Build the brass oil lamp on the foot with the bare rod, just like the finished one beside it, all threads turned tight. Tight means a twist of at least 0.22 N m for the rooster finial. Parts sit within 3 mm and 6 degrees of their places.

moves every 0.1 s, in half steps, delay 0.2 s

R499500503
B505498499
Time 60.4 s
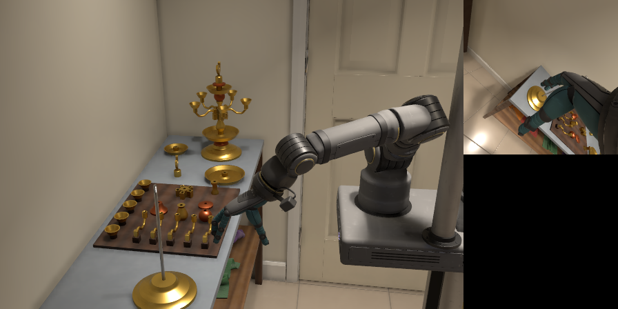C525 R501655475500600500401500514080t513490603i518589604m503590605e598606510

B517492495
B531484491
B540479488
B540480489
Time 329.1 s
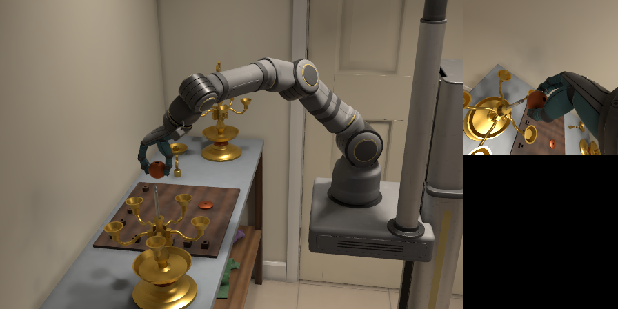C525 R455636517500600500408500540032t513517604i520561605m505562605e537599562

R495504489
R495504489
R496504491
R496502495
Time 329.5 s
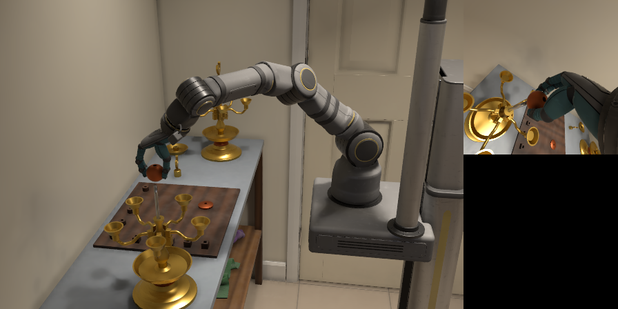C525 R454637515500600501408500540032t513517604i520561605m505562605e536601560

R499502498
R500504500
R501506502
R501508502
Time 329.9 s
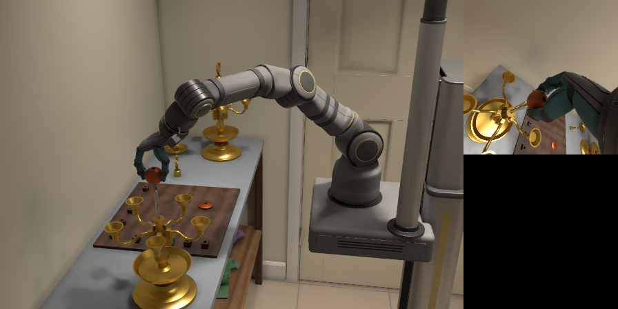C525 R453638514500600501408500540032t513517604i520561605m505562605e535602559

R499510503
R501510502
R499512503
R500512504
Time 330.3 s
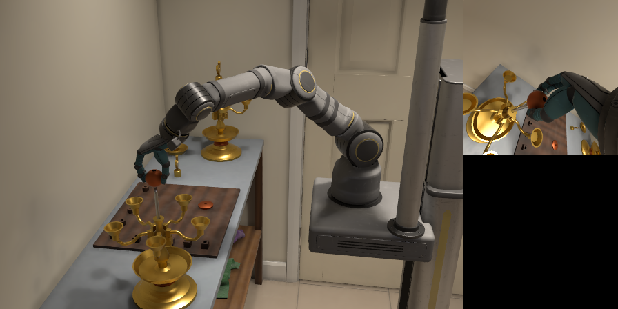C525 R453639513500600501408500540032t513517604i520561605m505562605e535602559

R500512504
R500512504
R499512503
R499512503
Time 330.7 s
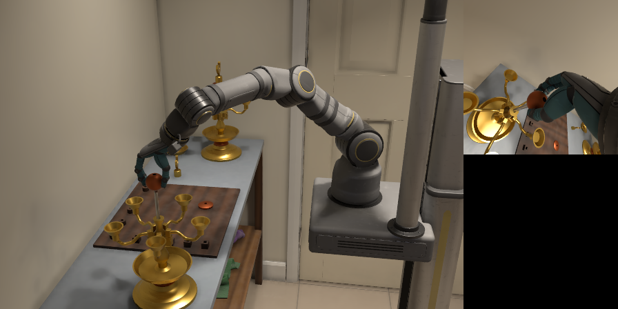C525 R453641513500600501408500540032t513517604i520561605m506562605e535602559

R499514503
R500514504
R500510504
R500506504
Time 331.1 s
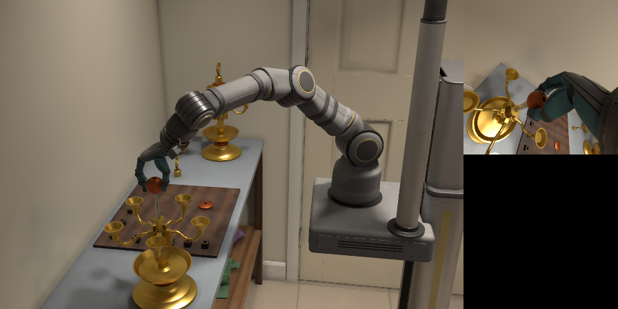C525 R453644513500600501408500540032t513517604i520561605m506562605e535602560

hold
hold
hold
hold
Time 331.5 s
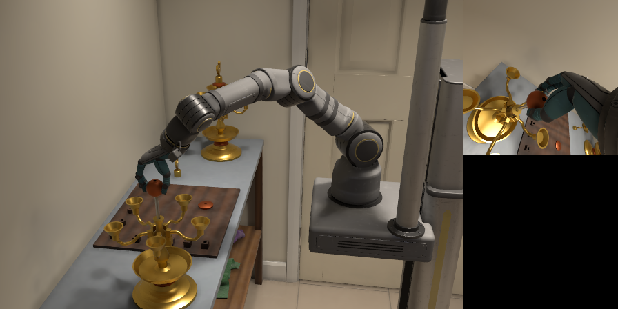C525 R453645513500600501408500540032t513517604i520561605m506562605e535602560

R500504504489500505500t499516497i500492499m499492497e502492523
R501512506476500511500t499515497i500493499
R502520510465500516500m500493498
R504524509460500518500i499494499m500494498
R505528511455500518500t500515497i499495499
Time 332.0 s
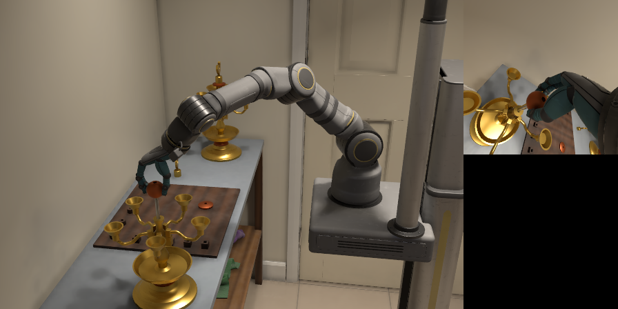C525 R453647513496600492408499540032t513516604i521560605m505561605e536599565

R505532511455500518500
R504542509459500516500
R504552509465500514500m500495499
R503556507
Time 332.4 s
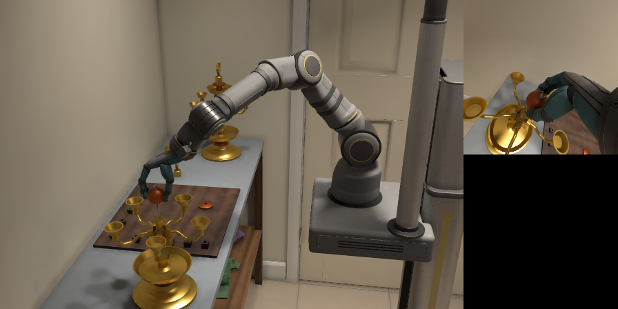C525 R453651514486595470408499540032t513516604i520561605m505561604e542594572

R502552505486500504500
R502536504
R502522504t500511498i499495499m500496499
Rt500504500i500498500m500499500
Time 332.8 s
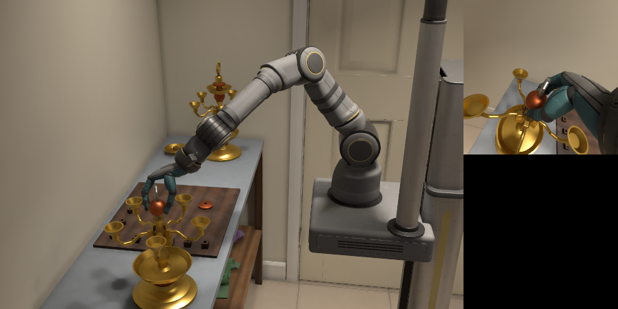C525 R454659514483591461408500540032t512516604i520561605m505561604e543593573

Rt500499500i500501500m500501500
Rt500498500i500501500m500501500
Rt500498500i500502500m500502500
Rt500498500i500502500m500503500
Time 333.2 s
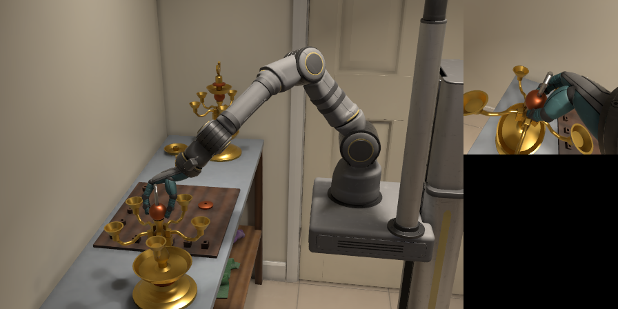C525 R454661514483590461408500540036t513514605i520563606m506562605e542593573

Rt500495500i500506500m500506500
Rt500494500i500507500m500506500
hold
Rm500503501
hold
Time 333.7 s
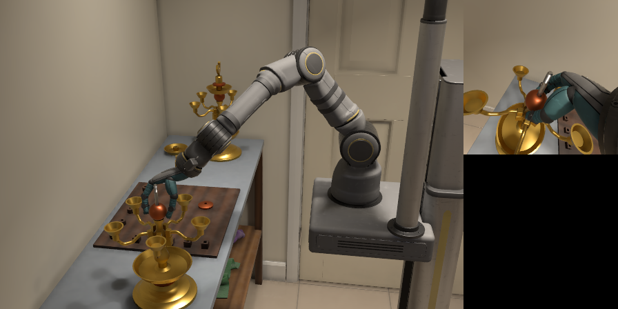C525 R454661514483590461408500540047t512509605i520569606m506568605e542593573

Rm500501500
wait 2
R504490514
R510480526
R516468539504500498500
R517460543511500495500
